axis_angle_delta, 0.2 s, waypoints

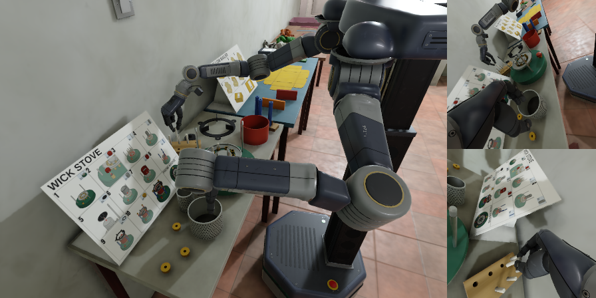R 669 -24 145, 0 0 -100, 67 74 0, 0, tips 15 37 124, 16 55 126, 6 44 67, -9 41 59, -21 40 54. L 405 400 204, 0 0 -100, -25 97 0, 39, tips 15 -20 124, 23 -73 126, 6 -74 126, -10 -40 65, -21 -39 60. Base. Camera 265 828 700, 18 -78 -59, -98 -20 -4

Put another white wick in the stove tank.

right position: -0.3 0.2 4.9; rotation: 0.00 0.10 -0.99 0.9; thumb: 0.1 1.2 -0.4; index: 0.2 -1.3 -0.4; middle: 0.0 0.0 -0.3; ring: -0.1 0.1 -0.2; little: 0.0 0.1 -0.2
left position: 0.0 0.0 0.0; rotation: 0.36 0.04 -0.93 0.1; gripper: 3.9; thumb: 0.0 0.0 0.0; index: 0.0 0.0 0.0; middle: 0.0 0.0 0.0; ring: 0.0 0.0 0.0; little: 0.0 0.0 0.0
base: 0.0 0.0 0.0
